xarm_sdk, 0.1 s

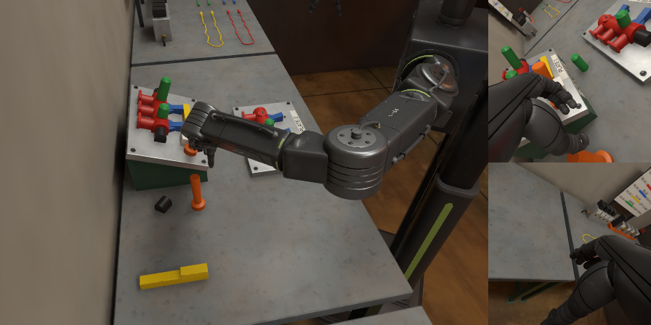R 410 -339 277, 0 0 -100, 100 0 0, 81, tips 13 -10 103, 18 89 104, 3 90 105, -11 90 102, -24 88 86. L 497 382 155, -1 -1 -100, -57 82 -1, 35, tips 13 -15 104, 20 -63 105, 5 -63 105, -8 -34 55, -18 -33 50. Base. Camera 155 949 749, 29 -67 -68, -91 -40 0
right.set_servo_cartesian([410.5, -339.3, 276.6, 180.0, 0.2, 90.1])
right.set_gripper_position(850)
right.move_thumb(12.6, -10.4, 103.3)
right.move_index(17.7, 89.0, 104.3)
right.move_middle(3.3, 89.6, 105.3)
right.move_ring(-10.5, 89.9, 102.2)
right.move_little(-23.7, 87.9, 85.8)
left.set_servo_cartesian([497.4, 382.4, 155.2, -179.5, -0.7, -145.0])
left.set_gripper_position(372)
left.move_thumb(12.8, -15.3, 104.2)
left.move_index(19.7, -63.1, 104.8)
left.move_middle(5.5, -63.3, 104.8)
left.move_ring(-8.3, -34.1, 55.1)
left.move_little(-17.5, -33.1, 49.6)
base.move(0.0, 0.0, 0.0)

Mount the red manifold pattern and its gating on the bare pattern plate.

right.set_servo_cartesian([410.7, -339.2, 276.6, 180.0, 0.1, 90.1])
right.move_thumb(12.5, -10.3, 103.3)
left.set_servo_cartesian([521.1, 421.3, 141.3, -179.9, -0.1, -144.9])
left.set_gripper_position(377)
left.move_thumb(13.0, -15.3, 104.2)
left.move_little(-17.3, -33.1, 49.8)
